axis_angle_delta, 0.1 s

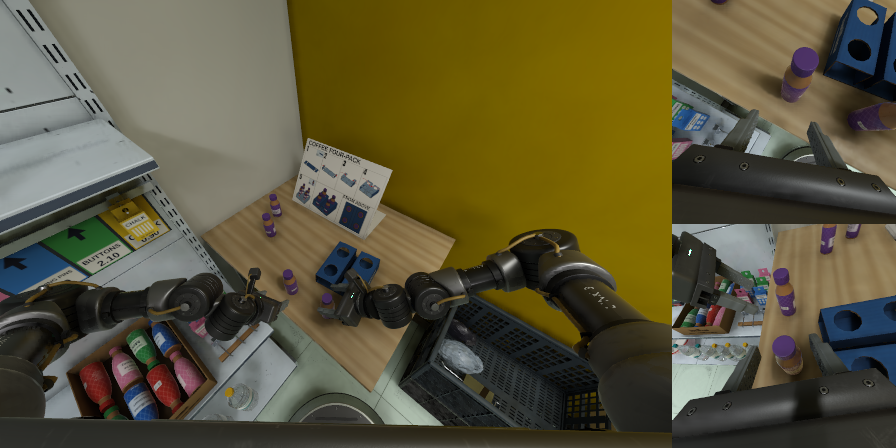R 414 27 112, 34 71 -62, 90 -44 0, 68. L 426 195 81, 56 -17 -81, -34 -94 -4, 68. Base. Head 1 47. Camera 131 2 731, 68 1 -73, 2 -100 0

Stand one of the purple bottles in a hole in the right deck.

right position: 0.4 0.9 -0.9; rotation: 0.98 -0.14 -0.12 0.3
left position: 0.0 0.0 0.0
base: 0.0 0.0 0.0
